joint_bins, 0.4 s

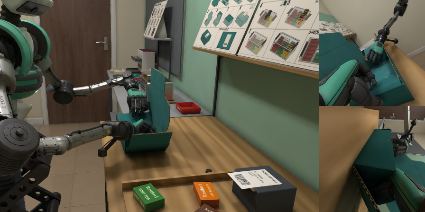R joints 30 54 -50 113 39 -17 -51, 527 -108 32, 82 5 -57, 1 99 10, 0, tips 12 41 122, 19 53 125, 4 53 125, -12 55 122, -30 50 109. L joints 31 26 -14 93 87 -81 -60, 492 94 79, 0 -42 -91, -15 90 -42, 26, tips 15 1 124, 21 -43 118, 5 -37 111, -11 -44 113, -23 -47 103. Torso joints 216. Base. Camera 312 -1041 459, 24 93 -28, 97 -24 3

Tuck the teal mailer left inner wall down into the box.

128 128 128 128 128 128 128 0 128 128 128 128 128 128 128 128 128 128 127 128 128 128 128 141 131 104 134 94 125 150 41 128 128 128 128 128 128 127 120 134 128 128 128 128 128 128 128 128 128 128
